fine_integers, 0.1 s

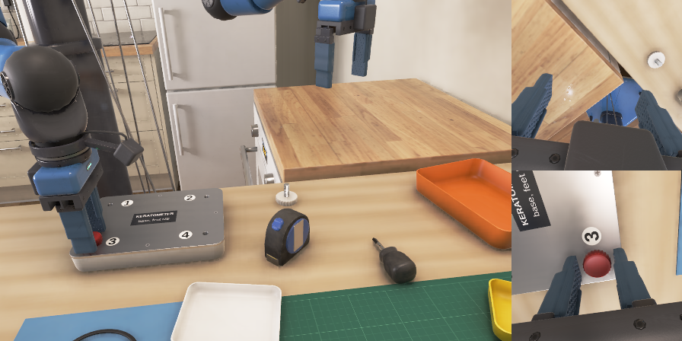R 495 -210 49, 0 0 -100, 80 -60 0, 37. L 589 246 206, 0 0 -100, 0 -100 0, 94. Base. Camera 983 -314 371, -67 58 -47, 67 74 -4
49488,-20958,4868,-28116,-14015,-14,3703,58884,24566,20554,-31416,0,6,9400,0,0,0

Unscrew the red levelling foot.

49510,-20956,4935,-30613,-7064,-10,3203,58893,24561,20549,-31415,0,3,9400,1,3,0
